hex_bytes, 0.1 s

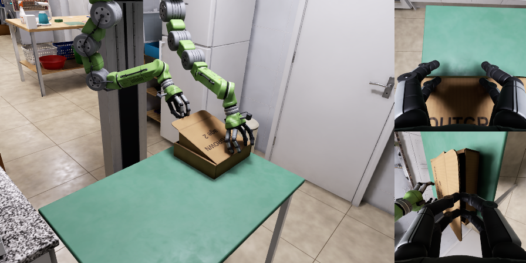R -19 597 1247, 53 69 -50, -51 72 47, 0, tips 18 -6 146, 18 5 146, -18 6 146, -18 -6 145. L 244 651 1084, 36 86 -35, -68 0 -73, 79, tips 19 48 147, 18 -48 147, -18 -48 146, -18 48 146. Base. Camera 747, 4 48 88, 100 -7 0

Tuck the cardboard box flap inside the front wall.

800800800800800800FFF8008008008008008008007EA7F88008157F88017FF80A8008008005DE800800800800800800800800800800800800800800800
